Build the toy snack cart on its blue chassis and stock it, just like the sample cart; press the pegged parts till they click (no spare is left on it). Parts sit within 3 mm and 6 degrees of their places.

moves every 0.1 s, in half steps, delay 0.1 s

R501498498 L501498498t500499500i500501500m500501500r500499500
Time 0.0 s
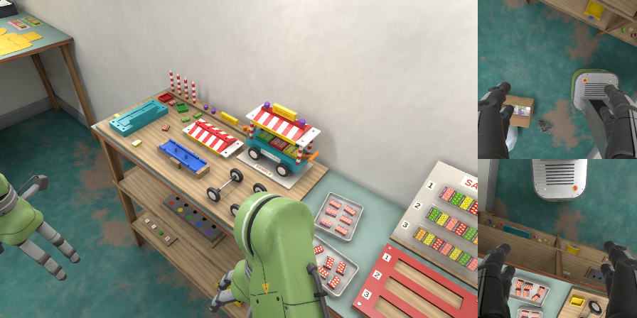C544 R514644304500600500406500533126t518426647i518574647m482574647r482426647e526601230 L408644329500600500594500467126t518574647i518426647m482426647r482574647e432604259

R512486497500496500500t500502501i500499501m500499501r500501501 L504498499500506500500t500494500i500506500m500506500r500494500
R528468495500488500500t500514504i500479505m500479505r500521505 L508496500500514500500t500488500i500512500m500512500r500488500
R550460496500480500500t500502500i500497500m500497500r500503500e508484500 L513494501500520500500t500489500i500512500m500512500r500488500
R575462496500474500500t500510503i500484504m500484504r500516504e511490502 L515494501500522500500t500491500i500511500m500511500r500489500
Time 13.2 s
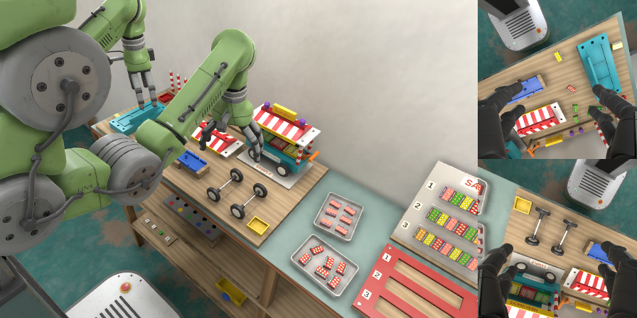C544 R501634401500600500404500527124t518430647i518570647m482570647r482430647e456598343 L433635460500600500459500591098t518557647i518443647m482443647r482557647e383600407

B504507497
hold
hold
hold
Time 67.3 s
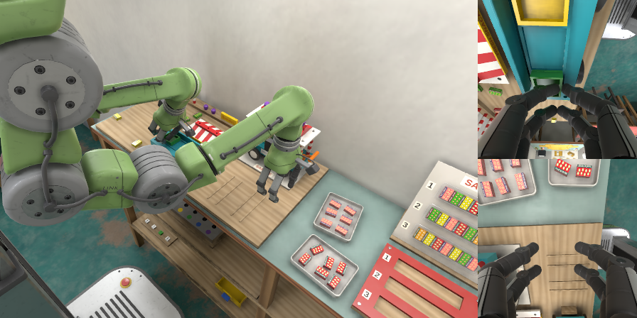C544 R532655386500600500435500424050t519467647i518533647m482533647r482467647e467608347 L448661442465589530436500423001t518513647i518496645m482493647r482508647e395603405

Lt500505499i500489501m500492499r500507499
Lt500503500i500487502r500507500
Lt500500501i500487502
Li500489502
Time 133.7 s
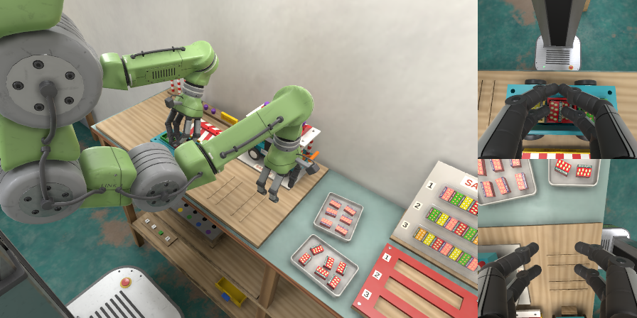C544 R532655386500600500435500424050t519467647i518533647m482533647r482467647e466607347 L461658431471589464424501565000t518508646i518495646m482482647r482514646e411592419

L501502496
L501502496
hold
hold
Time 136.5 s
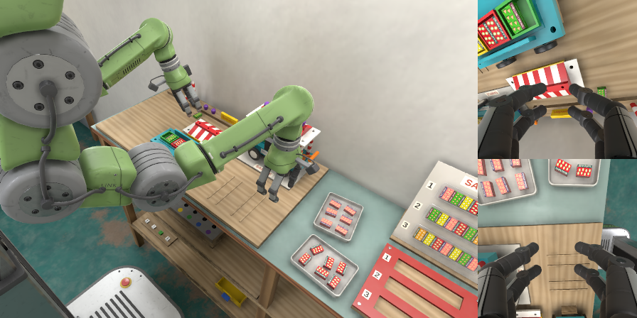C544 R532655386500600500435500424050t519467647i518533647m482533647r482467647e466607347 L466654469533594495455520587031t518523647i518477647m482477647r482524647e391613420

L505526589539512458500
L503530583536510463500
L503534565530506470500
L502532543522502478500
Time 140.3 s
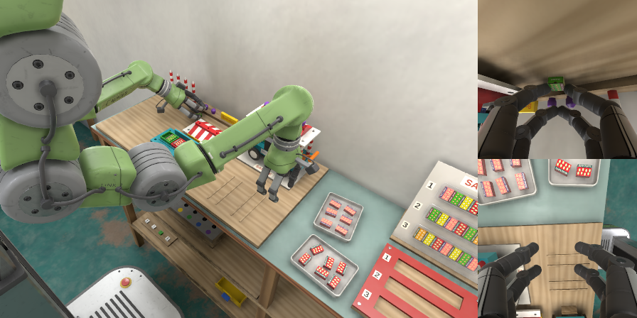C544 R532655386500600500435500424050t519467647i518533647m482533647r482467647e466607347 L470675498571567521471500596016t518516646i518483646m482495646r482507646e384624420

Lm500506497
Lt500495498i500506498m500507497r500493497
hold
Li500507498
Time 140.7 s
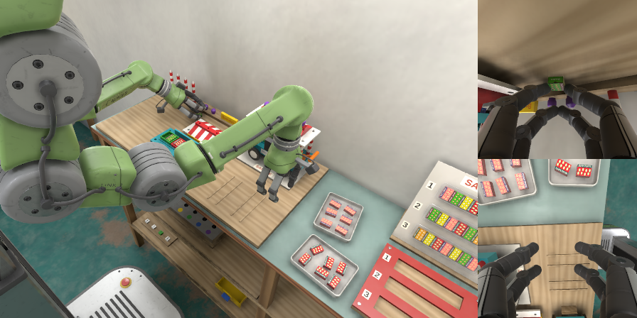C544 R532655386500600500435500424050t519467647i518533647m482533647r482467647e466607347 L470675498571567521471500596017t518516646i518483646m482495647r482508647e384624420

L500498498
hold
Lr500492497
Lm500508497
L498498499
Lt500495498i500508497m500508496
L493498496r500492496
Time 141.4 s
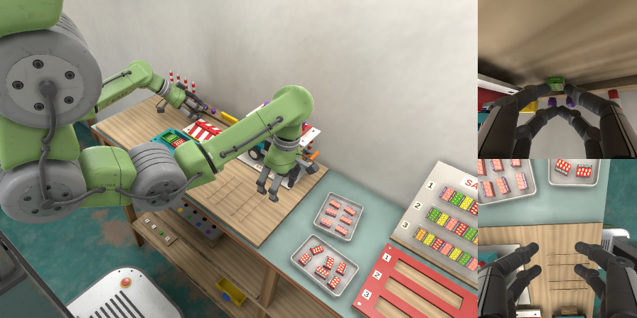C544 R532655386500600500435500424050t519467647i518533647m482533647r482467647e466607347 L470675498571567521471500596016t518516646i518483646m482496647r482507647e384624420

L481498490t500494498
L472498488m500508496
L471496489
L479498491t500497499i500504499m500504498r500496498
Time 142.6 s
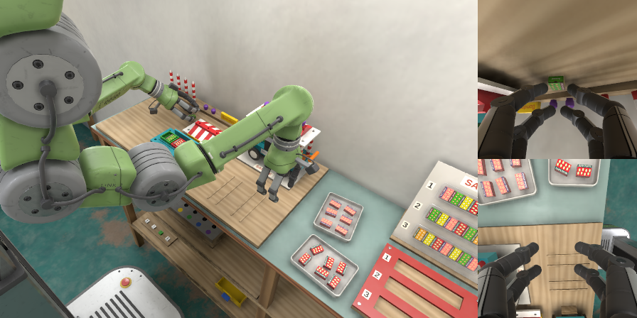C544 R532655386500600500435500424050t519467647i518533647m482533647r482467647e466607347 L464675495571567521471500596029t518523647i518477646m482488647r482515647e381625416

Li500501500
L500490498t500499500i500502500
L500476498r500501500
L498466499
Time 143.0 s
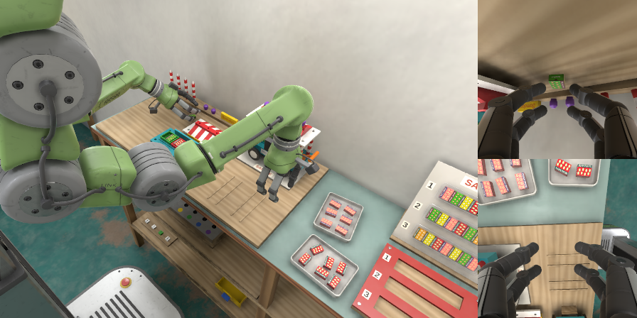C544 R532655386500600500435500424050t519467647i518533647m482533647r482467647e466607347 L464674495571567521471500596032t518524647i518476646m482477646r482523647e380625416

L498464499
L498474499
L500486500
hold
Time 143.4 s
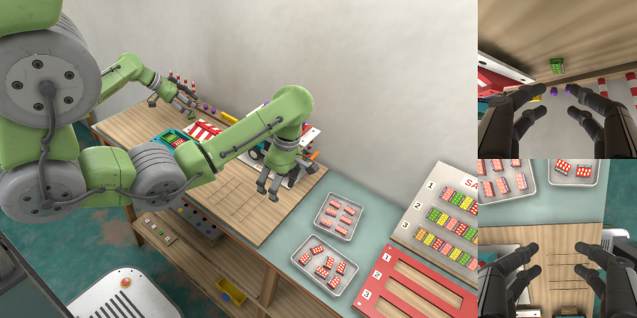C544 R532655386500600500435500424050t519467647i518533647m482533647r482467647e466607347 L464668495571567521471500596031t518524647i518476646m482477646r482523647e380624415

hold
hold
L497500497494498518500t500498500i500502500m500502500r500497500
L495500495488496536500t500495499i500507498m500508498r500492498
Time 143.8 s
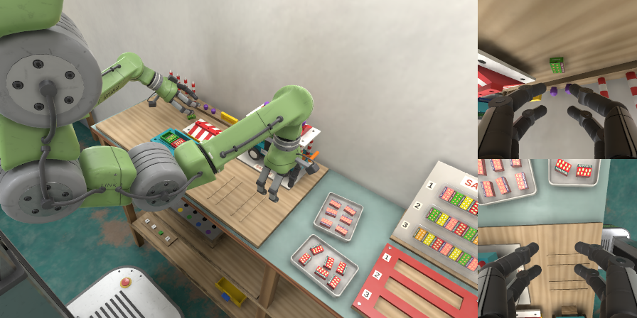C544 R532655386500600500435500424050t519467647i518533647m482533647r482467647e466607347 L464668495570568521471501596031t518524647i518477646m482477646r482523647e380624415

L495500495483492551500t500499500i500502500m500502500r500498500
L495504495478490561500m500499500r500501500
L495502497474490564500i500497501
L493502498474490564500
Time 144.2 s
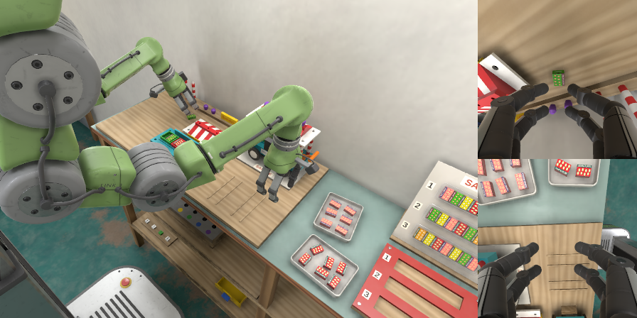C544 R532655386500600500435500424050t519467647i518533647m482533647r482467647e466607347 L462669494543589515466500594026t518521646i518480646m482480646r482520646e389618423

L493502498474490562500
L493502496475490557500
L495500495478492546500
L495500497484494535500
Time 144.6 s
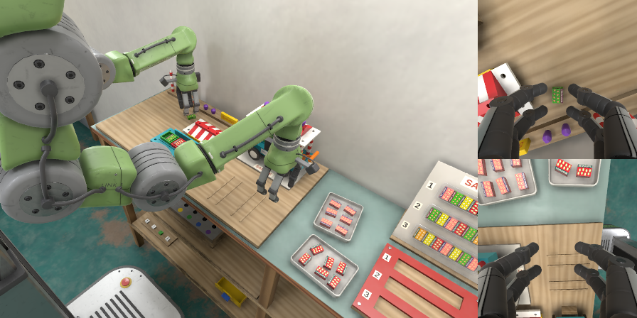C544 R532655386500600500435500424050t519467647i518533647m482533647r482467647e466607347 L460671493494600497458500591028t518522647i518478646m482478646r482522646e408604438

L495498497490498519500
L495498497498500507500
hold
L497498497
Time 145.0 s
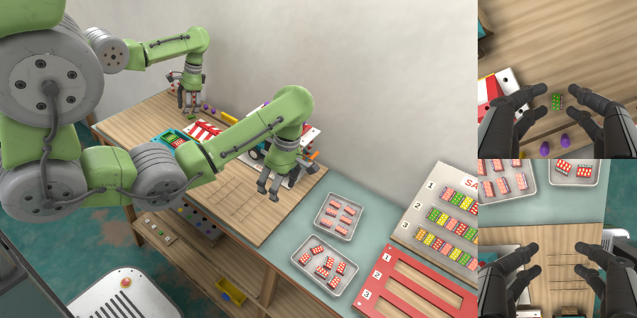C544 R532655386500600500435500424050t519467647i518533647m482533647r482467647e466607347 L459671493481598491457500590028t518522647i518478646m482478646r482522646e417595445

hold
L500502498
L498512500
L496524499
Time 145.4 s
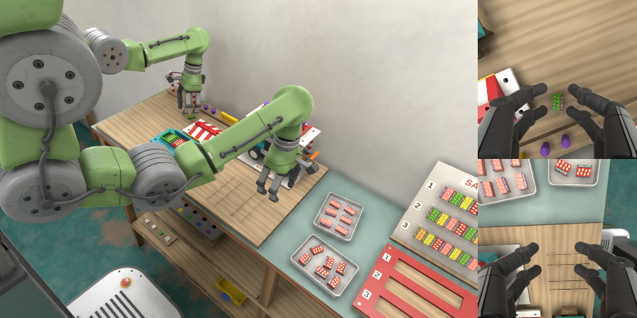C544 R532655386500600500435500424050t519467647i518533647m482533647r482467647e466607347 L459671493482598491457500590028t518522647i518478646m482478646r482522646e417595445

L495528497
L495524497
L496512499500500498500
hold
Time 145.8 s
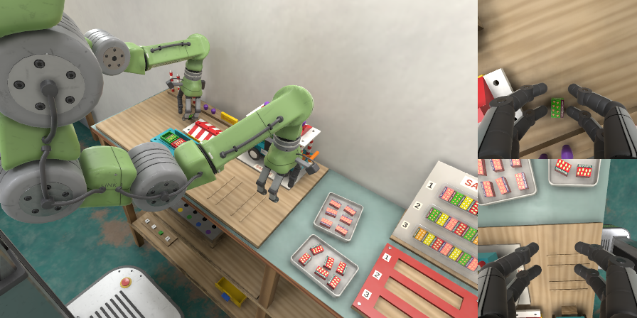C544 R532655386500600500435500424050t519467647i518533647m482533647r482467647e466607347 L459676493481598491457500590028t518522647i518478646m482478646r482522646e417596445

L498498499500500500500
Lt500497500i500502500m500502500r500498500
Lt500495500i500504500m500504500r500496500
Lr500496500
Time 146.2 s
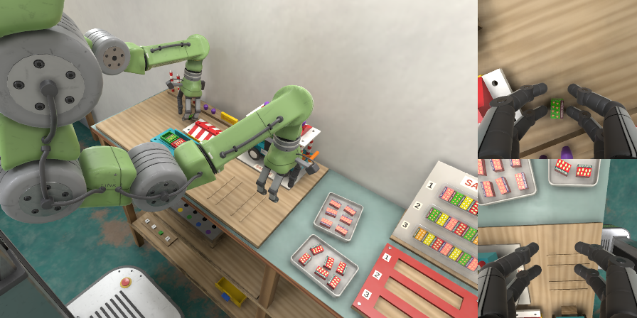C544 R532655386500600500435500424050t519467647i518533647m482533647r482467647e466607347 L459677493482598491457500590026t518521647i518479646m482479646r482521646e417596446

Lt500495500i500504500m500504500r500496500
Lt500495500i500504500m500504500r500496500
Lt500495500i500504500m500504500r500496500
Lt500495500i500504500m500504500r500495500
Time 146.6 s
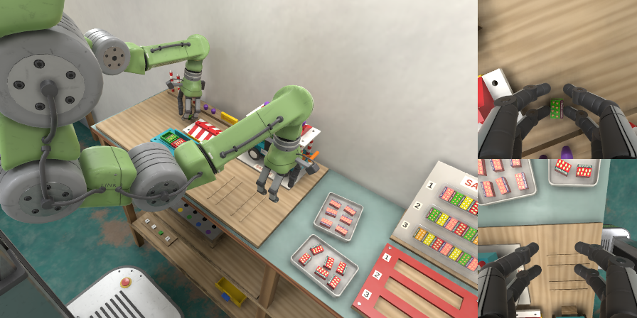C544 R532655386500600500435500424050t519467647i518533647m482533647r482467647e466607347 L459677493482598491457500590015t518514647i518483646m482483646r482517647e417596446

Lt500495500i500504500m500499500r500501500
L497500497t500495500i500504500r500501500
Lt500495500i500505500
Lt500495500i500505500
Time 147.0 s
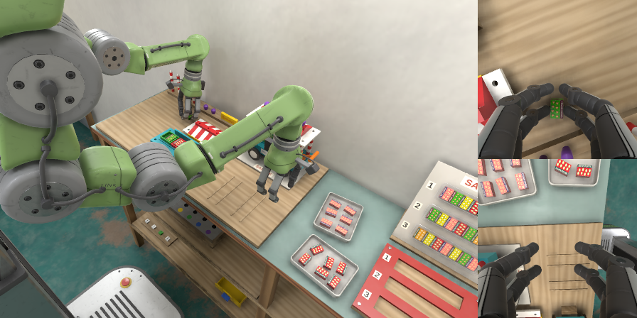C544 R532655386500600500435500424050t519467647i518533647m482533647r482467647e466607347 L459677493482598491457500590004t518508647i518488646m482482647r482517647e417596445

Li500505500
L498498499i500505500
Li500503500r500499500
Lt500496498i500505497m500506498r500493498
Lr500494498
Li500505497r500494498
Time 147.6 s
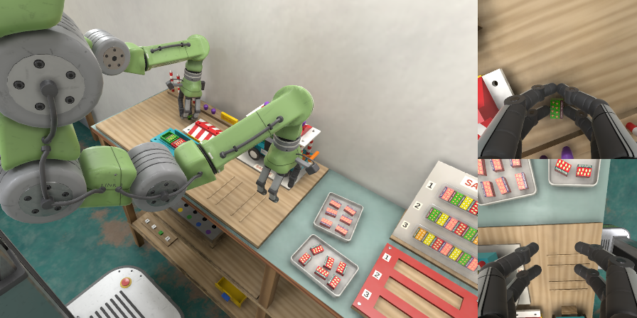C544 R532655386500600500435500424050t519467647i518533647m482533647r482467647e466607347 L459677493482598491457500590000t518505647i518492647m482482647r482517647e417596445

Li500505498
hold
L497494497
L496470491500496500500
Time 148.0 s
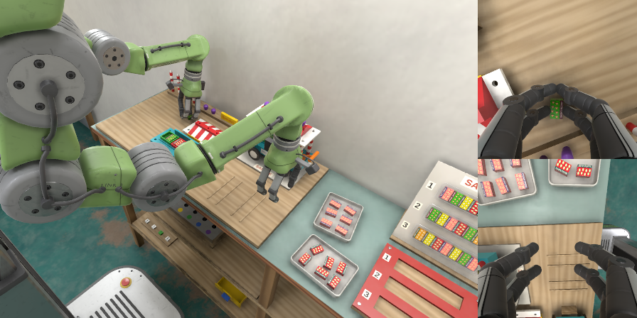C544 R532655386500600500435500424050t519467647i518533647m482533647r482467647e466607347 L459677493482598491457500590000t518504646i518492646m482483646r482515647e417596445

L495444481502490501500
L490428457505486503500
L484426434505482503500
L483432420505480503500
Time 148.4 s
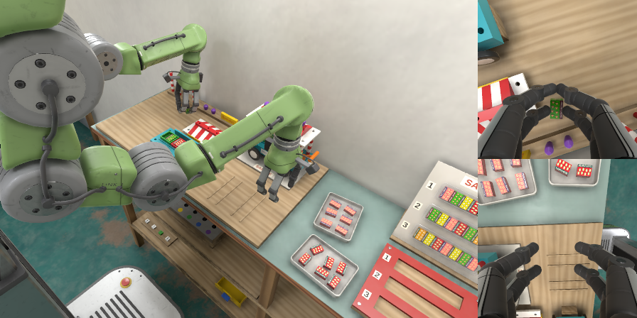C544 R532655386500600500435500424050t519467647i518533647m482533647r482467647e466607347 L457665487482598492450497586000t518504646i518492646m482483646r482515647e413597440

L482440414503480505500i500505498
L480450408501482506500
L480456406501480506500i500504498
L479466402501480506500
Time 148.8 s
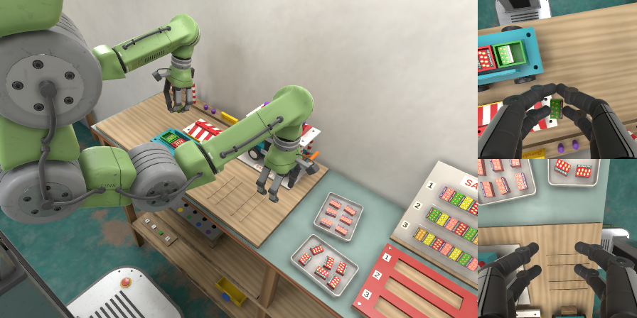C544 R532655386500600500435500424050t519467647i518533647m482533647r482467647e466607347 L453653468481598494438493578000t518504646i518492646m482483646r482515647e405596426

L478478400501480506500
L479498402501480506500
Re500498502 L481520412501482506500e470514460
L488538443501486504500
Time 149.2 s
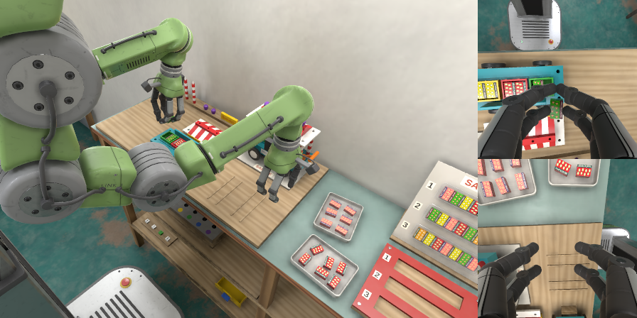C544 R532655386500600500435500424050t519467647i518533647m482533647r482467647e466607347 L449649450479597493429489569000t518504646i518492646m482483646r482515647e396592414

L494546475501490504500t500498499
L498530492
L499510496
hold
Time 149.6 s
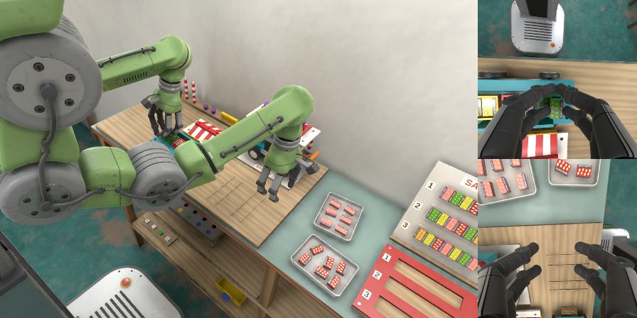C544 R532655386500600500435500424050t519467647i518533647m482533647r482467647e466607347 L448657442477597493424486564000t518505646i518492646m482483646r482515647e393597411

hold
hold
hold
hold
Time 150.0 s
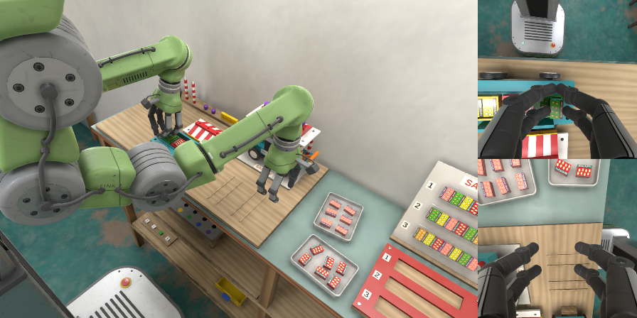C544 R532655386500600500435500424050t519467647i518533647m482533647r482467647e466607347 L447657442477597493424486564000t518505646i518492646m482483646r482515647e393597411

L497506503
L497510503501500498500
L498508500
L498506499
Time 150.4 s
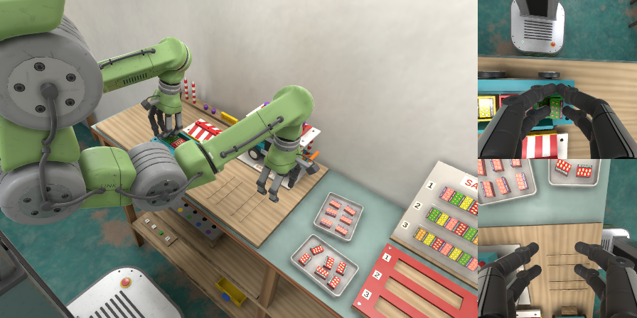C544 R532655386500600500435500424050t519467647i518533647m482533647r482467647e466607347 L447658442477597493424486564000t518505646i518492646m482483646r482515647e393598411

L500504498
L501502496m500505499
L501500496
L501500498
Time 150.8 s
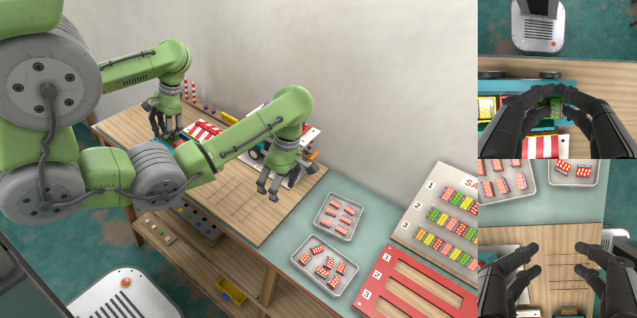C544 R532655386500600500435500424050t519467647i518533647m482533647r482467647e466607347 L448659442478597494424487564000t518505646i518492646m482484646r482516647e393599411

L500502498497500497500
L496502499494500491500
L494502501491500490500
L494502501491500490500
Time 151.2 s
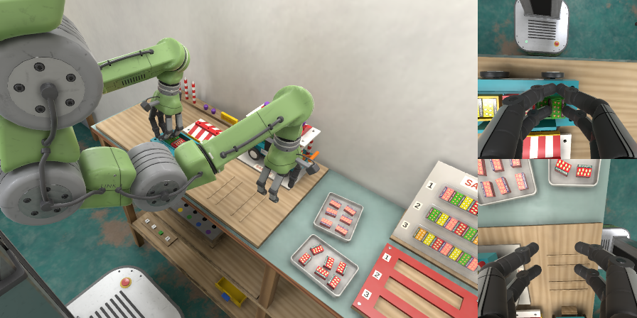C544 R532655386500600500435500424050t519467647i518533647m482533647r482467647e466607347 L448659442481598491424492564000t518505646i518492646m482486645r482513646e392599411

L496500501493500489500i500503499
L496500501494500491500
L494500501
L494500501
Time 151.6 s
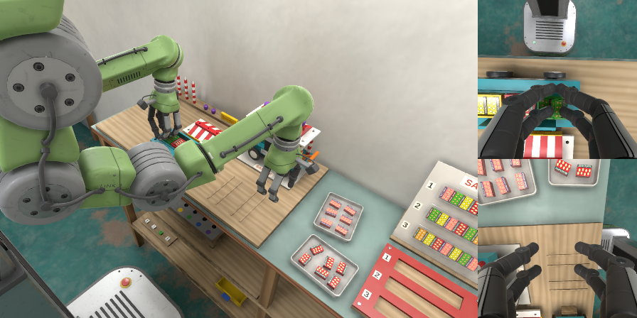C544 R532655386500600500435500424050t519467647i518533647m482533647r482467647e466607347 L448660442487598486423500564000t518505646i518492646m482488645r482511645e390600411

L495500503
L495500503
hold
hold
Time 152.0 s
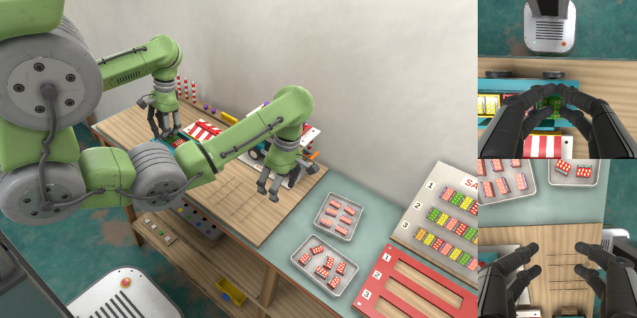C544 R532655386500600500435500424050t519467647i518533647m482533647r482467647e466607347 L447660442488598485423500564000t518505646i518492646m482486645r482511645e389600411

Lt500503499i500500499m500499500r500502500
Lt500511500i500492500m500496501r500506501
Lt500516500i500487500m500494501r500509501
Li500488501r500508502
Lm500495501r500505501
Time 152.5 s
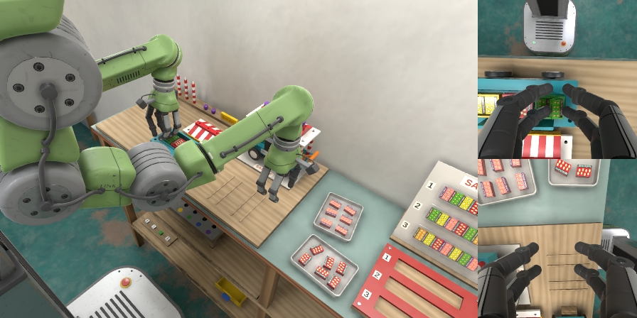C544 R532655386500600500435500424050t519467647i518533647m482533647r482467647e466607347 L447660443488598485423500564017t518517646i518484646m482483646r482517646e389600411

Lm500495501
Li500499500m500495501
hold
Lt500499501i500501500m500495502
